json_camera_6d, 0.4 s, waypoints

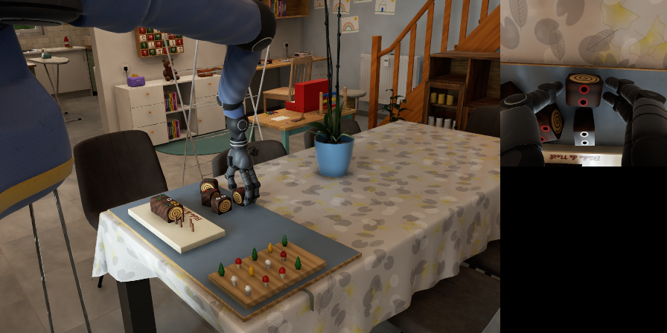R -31 100 1587, 4 94 34, 61 25 -75, 73, tips 0 -48 177, 15 48 179, -15 48 178. Camera 670, -4 -94 -34
{"arm": {"position": [-0.031, 0.100, 1.587], "rotation": [0.793, -0.238, 0.561, 0.608, 0.247, -0.754], "gripper": 0.073, "thumb": [0.000, -0.048, 0.177], "index": [0.015, 0.048, 0.179], "middle": [-0.015, 0.048, 0.178]}}

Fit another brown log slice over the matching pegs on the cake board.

{"arm": {"position": [-0.031, 0.100, 1.586], "rotation": [0.793, -0.238, 0.561, 0.608, 0.247, -0.755], "gripper": 0.062, "thumb": [0.000, -0.043, 0.177], "index": [0.015, 0.042, 0.179], "middle": [-0.015, 0.042, 0.178]}}
